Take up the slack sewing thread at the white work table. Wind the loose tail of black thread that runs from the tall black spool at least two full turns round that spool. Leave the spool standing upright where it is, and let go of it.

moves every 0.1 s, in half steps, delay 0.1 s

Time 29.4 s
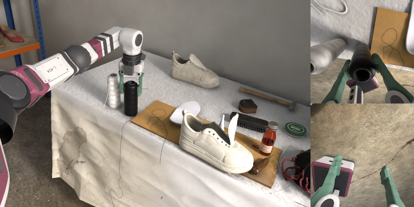C531 R529684299500600500513500401100e471646296 L484640504500600500600500495051e446588458

L500500498500394500500
L498500498500392500500
L498498500500392500500
L500498500500392500500
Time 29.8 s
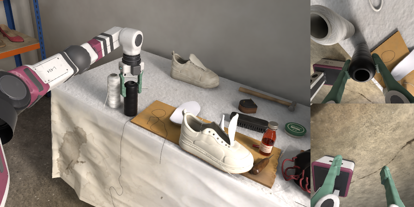C531 R529684299500600500513500401100e471646296 L484640504500600500572500569051e445589459

L500498500500392500500
L500498500500392500500
L500498500500392500500
L500498500500392500500
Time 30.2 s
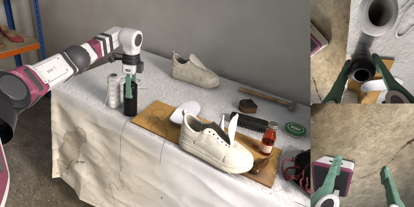C531 R529684299500600500513500401100e471646296 L484640504500600500498500600051e445589459

L500498500500392500500
L500498498500392500500
L500498498500392500500
L498498500500390502500
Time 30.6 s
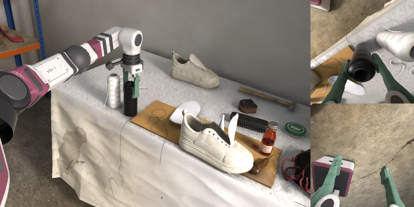C531 R529684299500600500513500401100e471646296 L484640504500600500425500567051e445589459

L498498500500390502500
L500498498500392500500
L500498500502392500500
L500498500500392500500
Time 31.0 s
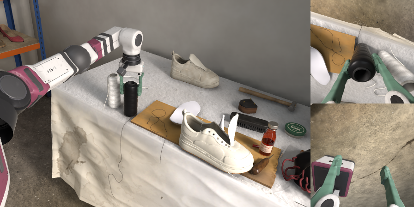C531 R529684299500600500513500401100e471646296 L484640504500600500401500489051e445589459

L500498500500392500500
L500498500500392500500
L500498498500392500500
L498498498500392500500
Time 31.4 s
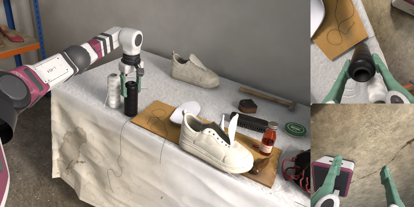C531 R529684299500600500513500401100e471646296 L484640504500600500441500420051e445589459

L498498500500392500500
L500498500500392500500
L500498498500392502500
L500500498500396500515
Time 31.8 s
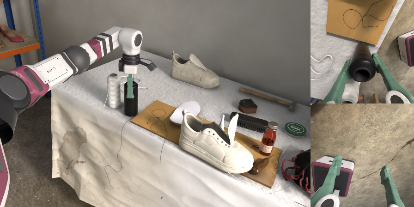C531 R529684299500600500513500401100e471646296 L484640504500600500519500402051e446589459

L500498500500414500500
L498498500500438500500
L500500498500468500500
L500500500500490500500
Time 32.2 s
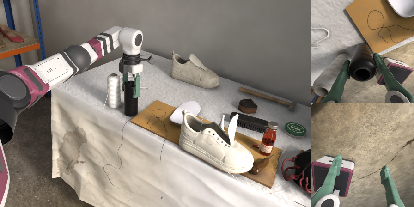C531 R529684299500600500513500401100e471646296 L484640504500600500569500428064e445589459

L500500500
hold
hold
hold
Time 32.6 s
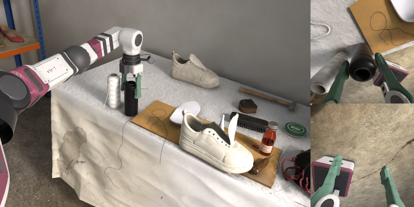C531 R529684299500600500513500401100e471646296 L484640504500600500570500429066e445589459

hold
hold
L500500500500522500500
L500500500500550500500
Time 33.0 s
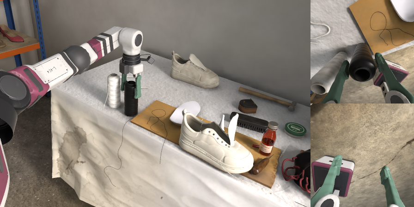C531 R529684299500600500513500401100e471646296 L484640504500600500569500427066e445589459

L500500500500576500500
L500500500500598500500
L500500500500606500500
L500498500500608500500
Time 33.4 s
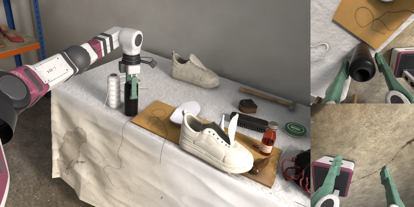C531 R529684299500600500513500401100e471646296 L484640504500600500513500401066e446589459

L500498500500608500500
L500500500500608500500
L500500500500610500500
L500500500500610500500
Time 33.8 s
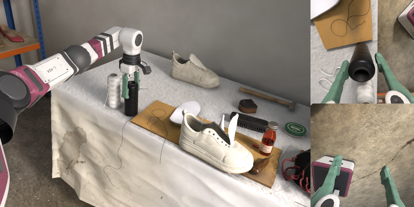C531 R529684299500600500513500401100e471646296 L484640504500600500436500424066e446588458

L500500500500608500500
L500500500500608498500
L500498500500608498500
L498498500500608500500
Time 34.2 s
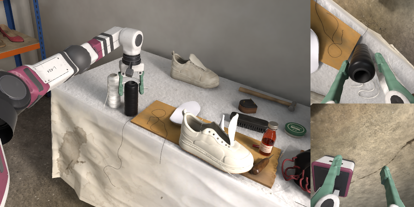C531 R529684299500600500513500401100e471646296 L484640504500600500400500496066e445589459

L500500498500608500500
L500500500500608500500
L500500500500608500500
L500500500500608500500
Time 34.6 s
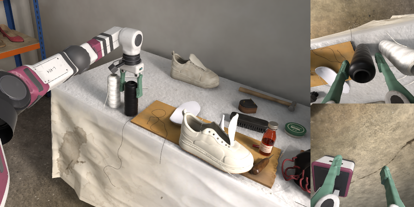C531 R529684299500600500513500401100e471646296 L484640504500600500430500571066e445589459

L500500500500608500500
L500500500500608500500
L500500500500610500500
L498500500500610500500
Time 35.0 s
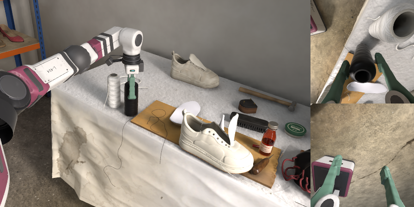C531 R529684299500600500513500401100e471646296 L484640504500600500505500600066e446588459

L500498500500608500500
L500498500500608500500
L500500498500608500500
L498500500500608500500
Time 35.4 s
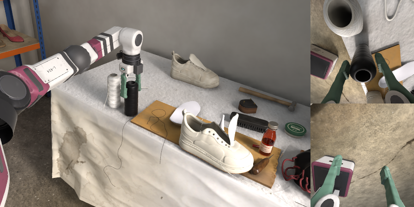C531 R529684299500600500513500401100e471646296 L484640504500600500577500564066e445589459

L500500500500608500500
L500500500500606500480
L500500500500586500500
L500498500500560500500
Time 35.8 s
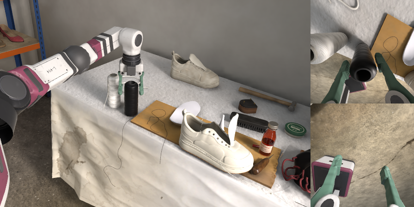C531 R529684299500600500513500401100e471646296 L484640504500600500599500490066e445589459

L500498500500532500500
hold
hold
L500500500500500500500
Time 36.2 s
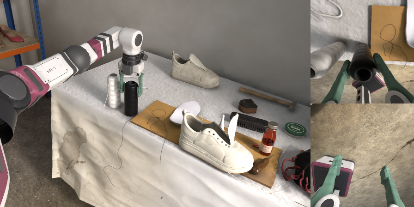C531 R529684299500600500513500401100e471646296 L484640504500600500595500469051e445589459

hold
hold
L500500500500476500494
L500500500500450500500
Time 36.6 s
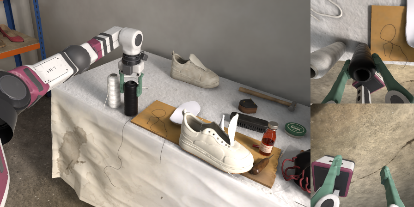C531 R529684299500600500513500401100e471646296 L484640504500600500597500476051e446589459

L500500498500424500500
L500500498500402500500
L500500500500394500500
L500500500500392498500
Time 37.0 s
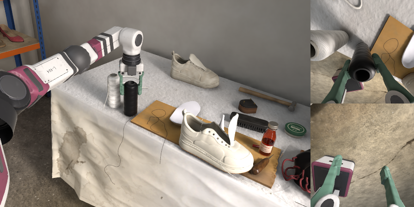C531 R529684299500600500513500401100e471646296 L484640504499600500594501533051e446588459

L502500500500392498500
L500500502500392500500
L500500500500392500500
L500500500502392500500
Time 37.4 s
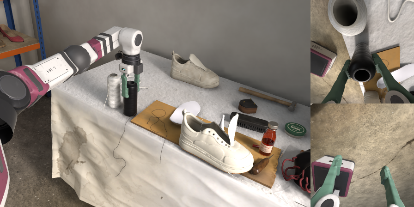C531 R529684299500600500513500401100e471646296 L484640504500600499530500595051e445589459

L500500502502390500500
L500500502500392500500
L500500500500392500500
L500500500500392502500
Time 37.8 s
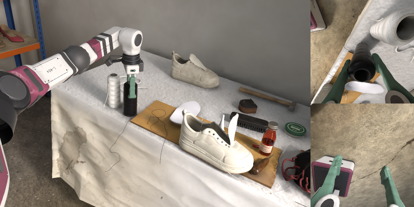C531 R529684299500600500513500401100e471646296 L484640504500600500459500591051e445589459

L500500500500392502500
L500500500500392500500
L500500500502390500500
L498500500500390502500
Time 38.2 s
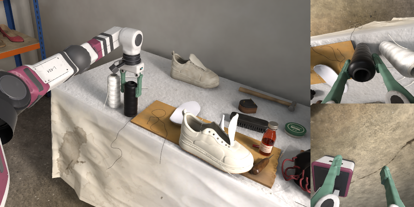C531 R529684299500600500513500401100e471646296 L484640504501600500405501531051e445589459

L500500500500392502500
L500500500500392500500
L498500500500392500500
L498500500500392502500
